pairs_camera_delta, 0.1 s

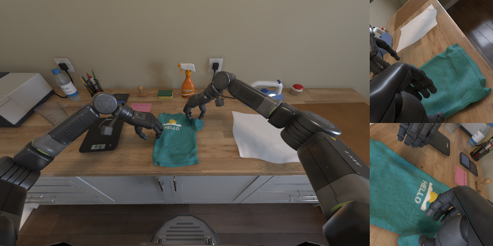R 48 -30 674, 0 67 74, -99 -10 8, 33, tips 15 23 124, 21 70 126, 4 71 125, -13 71 121, -28 73 109. L -143 59 588, 7 66 75, -99 14 -3, 33, tips 15 -23 124, 21 -71 125, 4 -70 125, -13 -71 121, -27 -73 109. Base. Head 0 48. Camera 1480, 0 -67 -74

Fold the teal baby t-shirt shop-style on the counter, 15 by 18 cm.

R: position x=-9 y=-9 z=+13 rotation rx=+0.0 ry=-0.3 rz=-0.4 grip=+1 thumb thumb_x=+0 thumb_y=+0 thumb_z=+0 index index_x=+0 index_y=+0 index_z=+0 middle middle_x=+0 middle_y=+0 middle_z=+0 ring ring_x=+0 ring_y=+0 ring_z=+0 little little_x=+0 little_y=+0 little_z=+0 | L: position x=+28 y=+17 z=-11 rotation rx=+0.0 ry=-0.4 rz=+2.1 grip=+1 thumb thumb_x=+0 thumb_y=+0 thumb_z=+0 index index_x=+0 index_y=+0 index_z=+0 middle middle_x=+0 middle_y=+0 middle_z=+0 ring ring_x=+0 ring_y=+0 ring_z=+0 little little_x=+0 little_y=+0 little_z=+0 | base forward=+0 left=+0 turn_left=+0.0 | head pan=-0.2 tilt=-0.1
